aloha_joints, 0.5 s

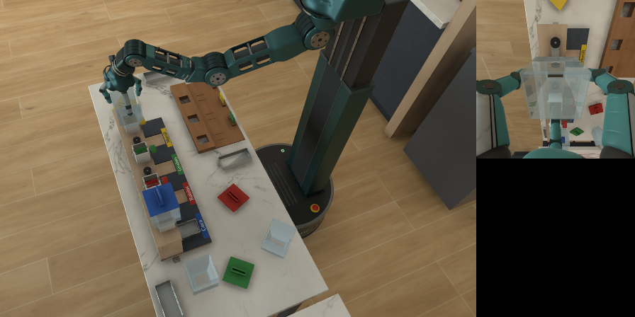R joints 10 62 58 -12 -82 -163, 696 -128 281, 0 1 -100, -87 49 0, 90, tips 0 -56 152, 49 28 153, -42 24 152. Torso joints 644. Base. Camera 747 850 1347, -26 -49 -83, -92 38 6
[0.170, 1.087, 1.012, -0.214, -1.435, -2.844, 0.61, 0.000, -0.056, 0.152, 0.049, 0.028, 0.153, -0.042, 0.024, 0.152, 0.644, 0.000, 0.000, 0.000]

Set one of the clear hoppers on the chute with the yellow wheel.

[0.169, 1.087, 1.011, -0.214, -1.436, -2.843, 0.77, 0.000, -0.067, 0.152, 0.059, 0.034, 0.153, -0.056, 0.032, 0.153, 0.644, 0.000, 0.000, 0.000]
